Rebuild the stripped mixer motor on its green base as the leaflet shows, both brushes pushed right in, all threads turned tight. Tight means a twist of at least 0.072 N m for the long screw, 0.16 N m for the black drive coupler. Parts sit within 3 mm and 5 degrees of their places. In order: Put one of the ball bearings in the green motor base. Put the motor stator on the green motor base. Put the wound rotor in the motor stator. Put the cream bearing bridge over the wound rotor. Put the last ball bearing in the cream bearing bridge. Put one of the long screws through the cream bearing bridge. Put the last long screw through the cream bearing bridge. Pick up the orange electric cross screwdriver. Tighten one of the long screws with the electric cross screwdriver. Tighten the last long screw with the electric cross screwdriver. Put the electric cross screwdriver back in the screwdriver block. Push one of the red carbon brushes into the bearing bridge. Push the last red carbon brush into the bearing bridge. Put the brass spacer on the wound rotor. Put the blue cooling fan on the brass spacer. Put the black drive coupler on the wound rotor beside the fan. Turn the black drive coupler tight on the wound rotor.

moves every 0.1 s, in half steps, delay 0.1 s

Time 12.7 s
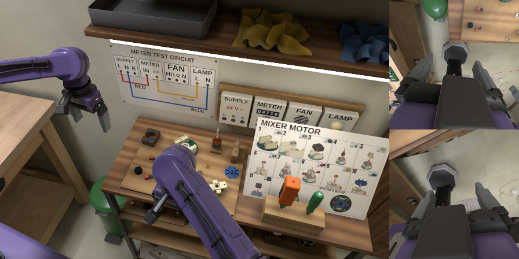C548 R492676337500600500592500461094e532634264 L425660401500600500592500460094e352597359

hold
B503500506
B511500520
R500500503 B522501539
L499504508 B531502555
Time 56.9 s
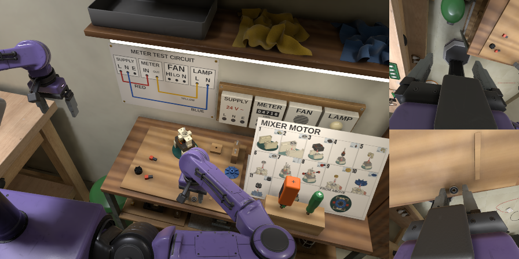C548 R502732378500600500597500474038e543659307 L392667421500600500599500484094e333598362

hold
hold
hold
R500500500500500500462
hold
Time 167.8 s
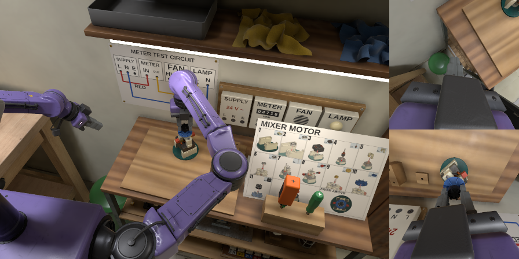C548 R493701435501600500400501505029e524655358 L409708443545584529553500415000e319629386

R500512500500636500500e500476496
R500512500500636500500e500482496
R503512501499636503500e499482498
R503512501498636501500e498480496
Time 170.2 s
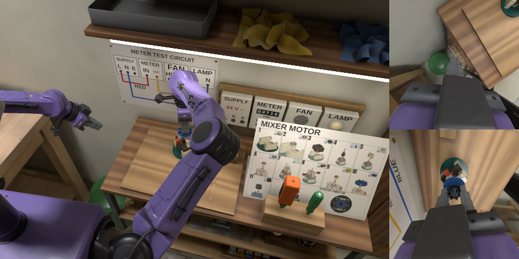C548 R493701435500600501501501400029e513625356 L409708443545584529553500415000e319629386

hold
hold
hold
R500506500497502499510
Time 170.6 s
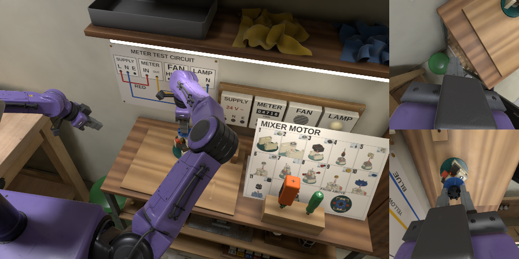C548 R493701435500600501487501401029e512624356 L409708443545584529553500415000e319629386

R500500500497496499509
R499492503500476500500
R500488500500448500500
R499492498500414500500e521522497
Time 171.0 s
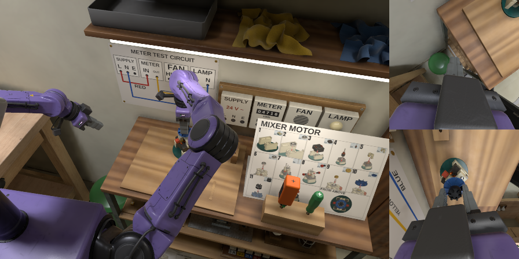C548 R493701435500600500494500400038e512624356 L409708443545585529553500415000e319629386

R499494498500390500500e525528498
R500496500500376500500
R501494502501372502500
R500494500500370500500e520530500
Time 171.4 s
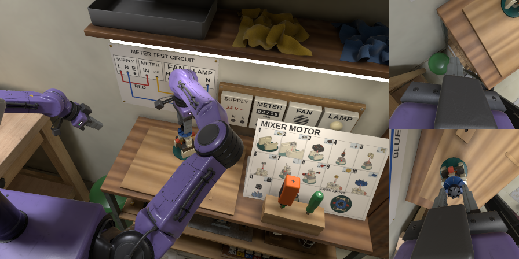C548 R493700435500600500554500416038e516628356 L409708443545585529553500416000e319629386

R500494500500370500500
R499494498500370500500e519536503
R500496500500370500500
R500496500500370500500
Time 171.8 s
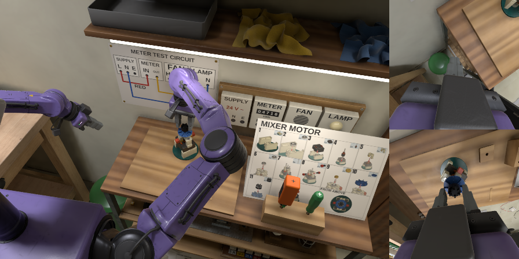C548 R493698435500600500597500477038e519633356 L409708443545584529553500415000e319629386

R500494500500370500500e512530503
R500494500500370500500
R502494499500370500500
R500496500500370500500e508528503
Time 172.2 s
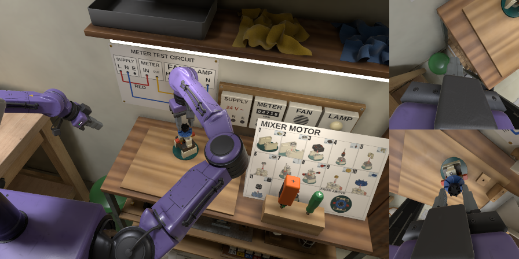C548 R493698435500600500586500551038e521638356 L409708443545584529553500416000e319629386

R500494500500370500500
R500494500500370500500
R500494500500370500500e506528504
R500494500500370500500
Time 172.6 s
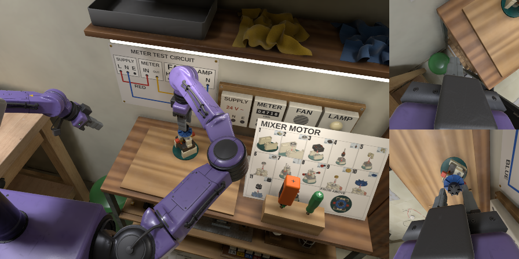C548 R493697435500600500526500596038e522642356 L409708443545585529553500415000e319629386

R500494500500374500500
R500494500500388500500e502520504
R500496500500408500500
R500496500500442500500
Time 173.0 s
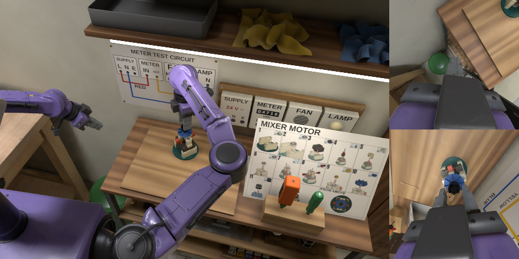C548 R493696435500600500457500590038e523646357 L409708443545585529553500416000e319629386

R500498500502470499500
hold
hold
hold
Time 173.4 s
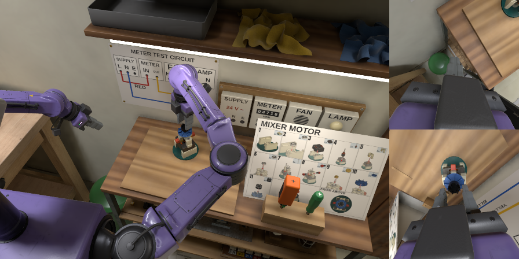C548 R493695435500600500440500580038e523647357 L409708443545584529553500415000e319629386

R499502498500502500475
R499504498
R499508498
R500510500
